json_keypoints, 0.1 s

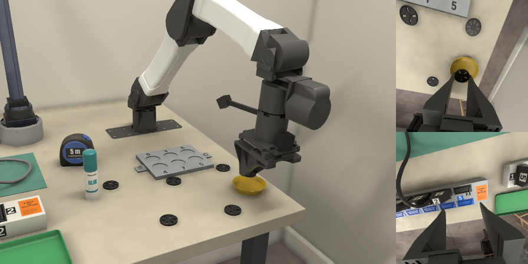R 396 -296 919, 2 1 -100, 0 100 1, 75. L 442 370 846, -5 -2 -100, -2 100 -2, 31. Camera 1037 -89 1230, -80 46 -38, 48 88 4
{"right": {"points": [393.5, -296.3, 1039.0, 395.9, -343.2, 918.8, 396.1, -248.2, 919.2]}, "left": {"points": [448.0, 372.2, 965.9, 441.7, 395.3, 845.6, 442.6, 344.7, 846.5]}}

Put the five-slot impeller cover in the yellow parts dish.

{"left": {"points": [448.0, 376.4, 954.6, 441.4, 397.4, 834.3, 442.1, 350.6, 835.2]}}
